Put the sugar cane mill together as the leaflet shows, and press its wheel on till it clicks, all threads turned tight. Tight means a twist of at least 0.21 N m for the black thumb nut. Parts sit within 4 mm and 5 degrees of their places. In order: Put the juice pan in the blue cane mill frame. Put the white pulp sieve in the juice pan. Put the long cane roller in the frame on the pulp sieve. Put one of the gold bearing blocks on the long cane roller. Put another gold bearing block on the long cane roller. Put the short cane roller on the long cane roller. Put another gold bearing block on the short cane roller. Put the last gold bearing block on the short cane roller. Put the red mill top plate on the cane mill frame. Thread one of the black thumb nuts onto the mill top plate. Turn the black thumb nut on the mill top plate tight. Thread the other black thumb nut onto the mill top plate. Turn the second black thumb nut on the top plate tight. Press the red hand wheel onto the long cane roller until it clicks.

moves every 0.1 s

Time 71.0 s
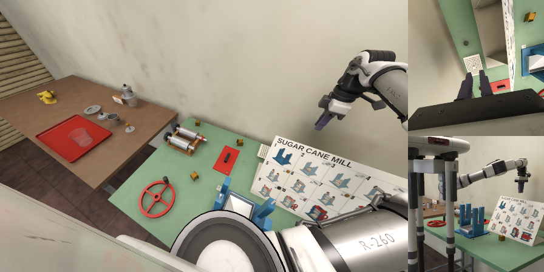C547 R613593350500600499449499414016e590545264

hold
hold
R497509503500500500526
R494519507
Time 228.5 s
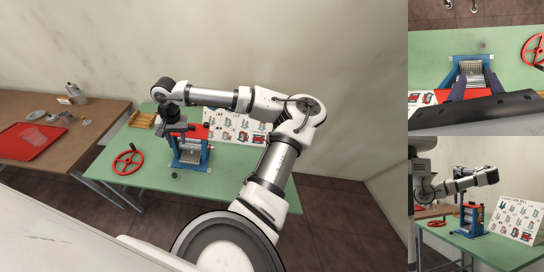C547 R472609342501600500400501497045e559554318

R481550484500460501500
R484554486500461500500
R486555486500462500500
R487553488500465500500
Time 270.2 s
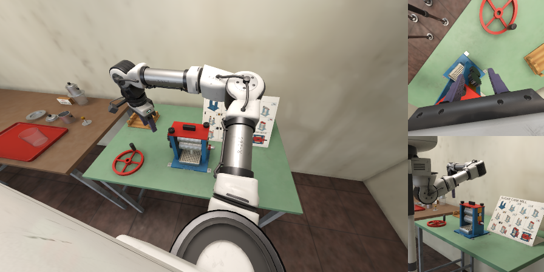C547 R438605358505600504424501565053e523546331

R450545496511504492500
R453547497512504491500e437517507
R453548497512504490500
R452548496512503490500
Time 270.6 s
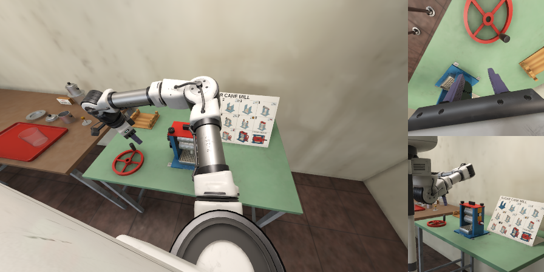C547 R419623357518596519428500569053e496552334

R453547496511503490500
R456544496511503491500
R461539497510503491500
R471530498508503493500
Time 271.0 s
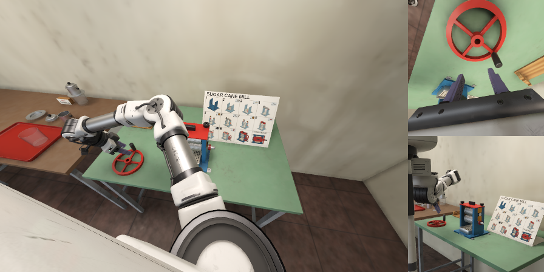C547 R401641355532589531431500572053e469563328

R480521499505502496500
R490511500503501498500
hold
hold
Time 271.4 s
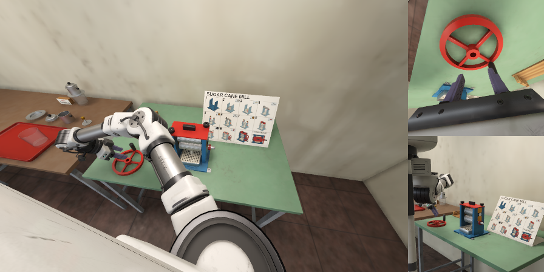C547 R395646355537586535432499573053e460568324

hold
hold
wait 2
R500512501
R500524501
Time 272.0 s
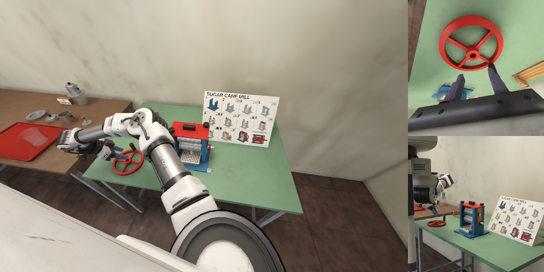C547 R395649355537586535432499573053e459569325

R500533501499501500500
R500533502
R500529502
R500523500
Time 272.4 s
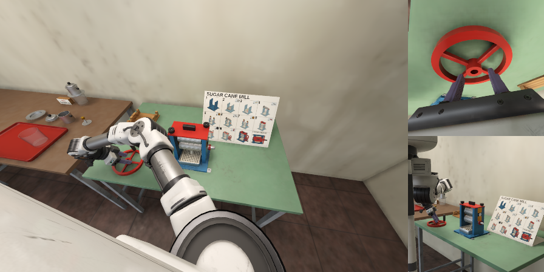C547 R395661355537587534433500574053e457577323

R500513499
hold
hold
R500500500501500500460
R500500501500500500460
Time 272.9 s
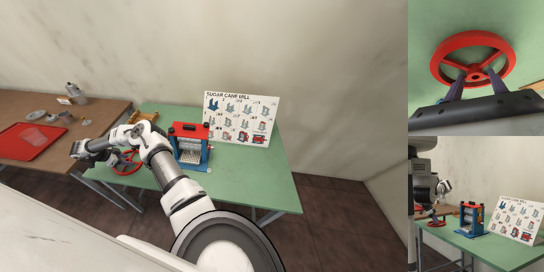C547 R395664355537586534433499574053e457579323

R500500500500500500460
R500500500500500500460
R500500500500500500464
hold
hold
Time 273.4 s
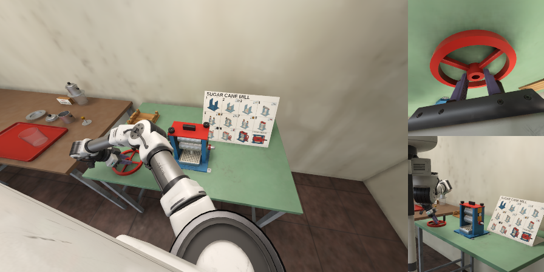C547 R395664355537586534433500574035e457579323

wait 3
R501488499
R504476497500501501500
R514467489499503501500
R526467479497505501500
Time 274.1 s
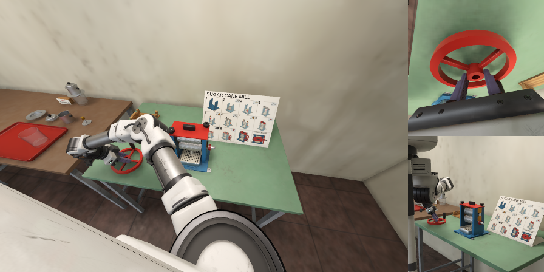C547 R398656353537587533434499575035e461574325

R538470468495507502500
R547472462493509502500
R555475460492510503500
R559477463492511503500
